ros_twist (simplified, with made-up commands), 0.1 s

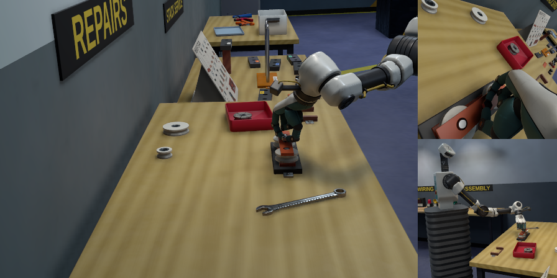R 523 -344 47, 0 0 -100, -26 -96 0, 4, tips 17 33 106, 20 59 108, 7 45 62, -10 43 56, -22 42 51. Base. Camera 1541 540 534, -62 -71 -33, -75 66 -4

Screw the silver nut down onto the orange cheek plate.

twist: {linear: {x: 0.000, y: 0.003, z: 0.001}, angular: {x: 0.00, y: 0.00, z: 0.00}}
gripper: {position: 0.000}
thumb: {thumb_x: 0.000, thumb_y: 0.000, thumb_z: 0.000}
index: {index_x: 0.000, index_y: 0.000, index_z: 0.000}
middle: {middle_x: 0.000, middle_y: 0.000, middle_z: 0.000}
ring: {ring_x: 0.000, ring_y: 0.000, ring_z: 0.000}
little: {little_x: 0.000, little_y: 0.000, little_z: 0.000}
cmd_vel: {linear: {x: 0.000, y: 0.000}, angular: {z: 0.00}}
